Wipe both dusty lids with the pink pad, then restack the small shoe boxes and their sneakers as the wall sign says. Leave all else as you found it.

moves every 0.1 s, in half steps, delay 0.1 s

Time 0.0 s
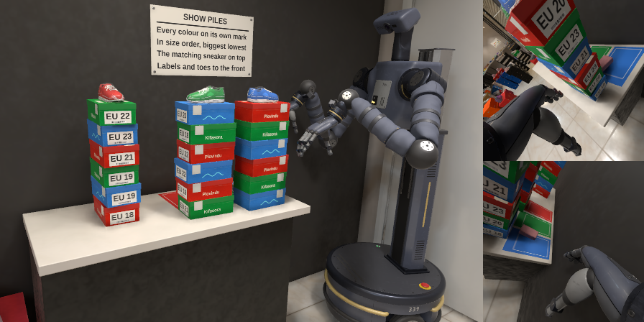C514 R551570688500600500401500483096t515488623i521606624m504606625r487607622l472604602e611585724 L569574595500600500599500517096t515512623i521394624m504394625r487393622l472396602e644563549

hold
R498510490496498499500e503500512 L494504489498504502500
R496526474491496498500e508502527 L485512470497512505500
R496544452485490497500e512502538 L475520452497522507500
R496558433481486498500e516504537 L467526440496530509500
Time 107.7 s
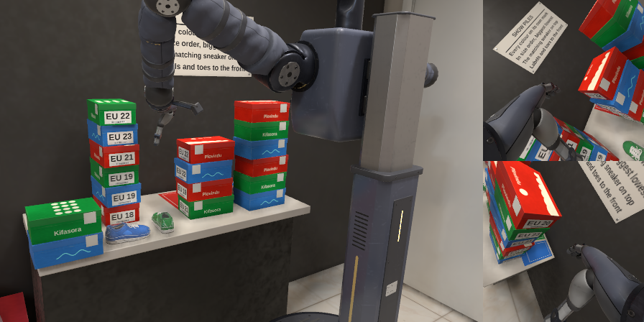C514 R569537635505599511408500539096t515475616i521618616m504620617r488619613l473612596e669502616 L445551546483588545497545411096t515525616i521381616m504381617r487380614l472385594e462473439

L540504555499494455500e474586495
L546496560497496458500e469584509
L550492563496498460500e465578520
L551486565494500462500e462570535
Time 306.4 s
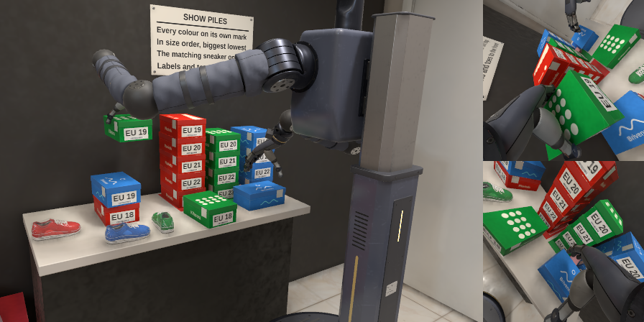C514 R522592583508600504420503560096t515475615i521618617m504619617r488620613l472615594e605566606 L410543578469591528420490441096t514514621i521389620m504392624r488392621l472397603e440522489

L556428551
L563436554
L567442555
L572450558t496493501i500508503m501509501r500505502
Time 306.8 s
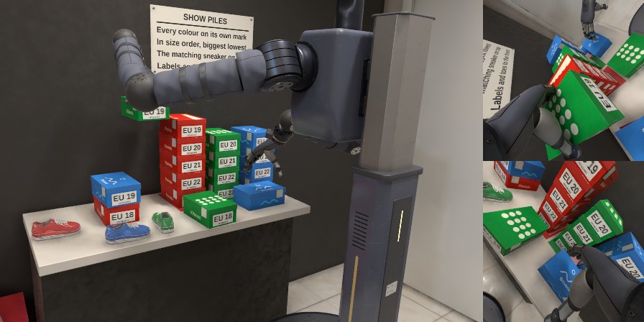C514 R522592583508600504420503560096t515475615i521618617m504619617r488620613l472615594e605566606 L422531589469591528420490441096t514514621i521389620m504392624r488392621l472397603e440518499

L576458559e503482551
L579466561502502500500
L580470560t496493501r500507502
L582476560
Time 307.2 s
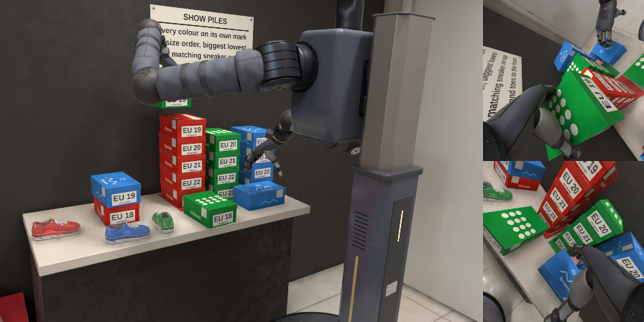C514 R522592583508600504420503560096t515475615i521618617m504619617r488620613l472615594e605566606 L439523603469591528419491442096t514515621i522389620m505392624r488392621l472397603e441515511

L582482560500502500500
L583490562
L583500562
L582510558
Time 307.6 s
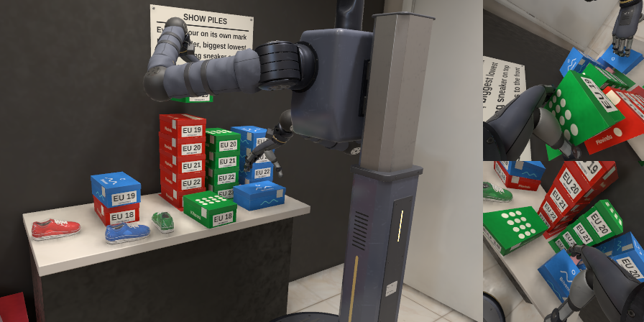C514 R522592583508600504420503560096t515475615i521618617m504619617r488620613l472615594e605566606 L457521617469591528419490442096t514515620i522390621m505392624r488393621l472397603e446514525

L582524556
L574544550
L564562541
L549580528
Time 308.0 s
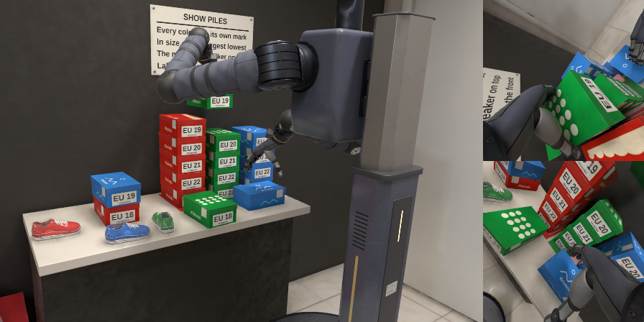C514 R522592583507600504420503560096t515475615i521618617m504619617r488620613l472615594e605566606 L474530628469591528419490442096t514515620i522390621m505392624r488393621l472397603e452519535

L534588517
L518574508e507534492
L509552502
L503526497t497493502m500509502r500507502
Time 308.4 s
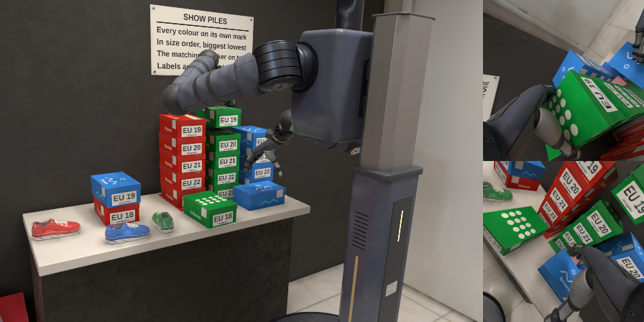C514 R522592583508600504420503560096t515475615i521618617m504619617r488620613l472615594e605566606 L479547631469591528419491442096t514515620i522390621m505392624r488393621l472397603e454527534

L502506498
hold
Lt498491502i500505502m500508501
hold
L500506498
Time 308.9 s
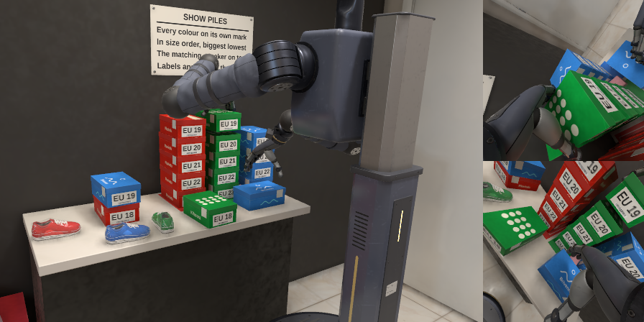C514 R522592583507600504420503560096t515475615i521618617m504619617r488620613l472615594e605566606 L479548630469591529419491442096t514517620i522390621m504393625r488393622l472397603e454528534

L497514497t498494501i500504502m500506501r500505501
L497514497500502500500t499498500i500502500m500502500r500502500
L500508498t500501500i500500499m500499500r500499500l500499499
L500504500t499502499i500498499m500498499r500498499l500498498
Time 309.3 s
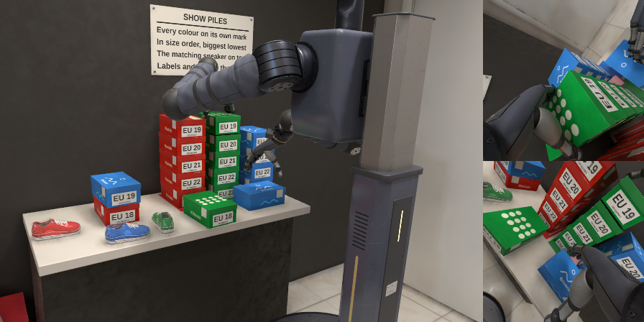C514 R522592583508600504420503560096t515475615i521618617m504619617r488620613l472615594e605566606 L478551630470591529418491443096t515518620i522389620m504392625r488393621l472397602e454529533

L500504500t499503498i500496498m500497498r500497498l500496498
Lt496503497i500496497m500496497r500496497l500495497
Lt501506496i500492494m500490493r500489493l500491494
Lt501505497i500494496r500491495l500495496
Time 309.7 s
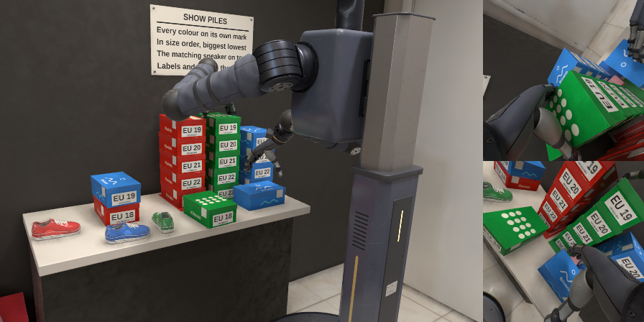C514 R522592583507600504420503560096t515475615i521618617m504619617r488620613l472615594e605566606 L478551630470591529418491443096t513523617i522384616m504386621r488387618l473391599e454529533

Lt505503499i500498500r500493496
L500496498t505501500l499496497
L497476497r500499499
L492452493l499496496
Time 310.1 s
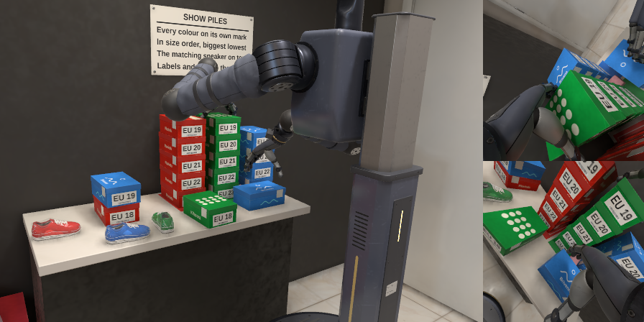C514 R522592583507600504420503560096t515475615i521618617m504619617r488620613l472615594e605566606 L478548630470591529418491443096t519526616i522382616m504380617r488380614l472385595e454528533

L473442481t495499499l500498498
L452446465500500498500t496500500
L430458452t497500500
L418472442500502498500
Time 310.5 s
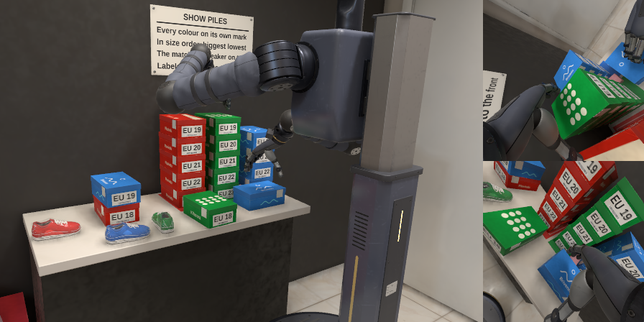C514 R522592583507600504420503560096t515475615i521618617m504619617r488620613l472615594e605566606 L466537621470591529418492443096t515526616i522382616m504380617r488380613l472386595e449523527

L413482437500502498500
L413488437500500498500
L413494437
L413496437500498498500
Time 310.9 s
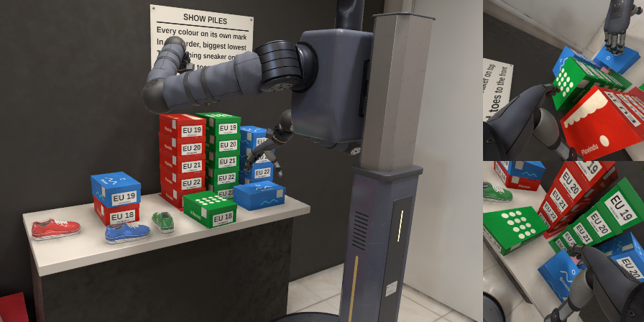C514 R522592583507600504420503560096t515475615i521618617m504619617r488620613l472615594e605566606 L446535607472591530418493444096t515525616i522382616m504380617r488380613l472386595e443522513

L414498435
L416502432500498500500e487492437
L418508432500496500500e489490437
L420516433500494500500
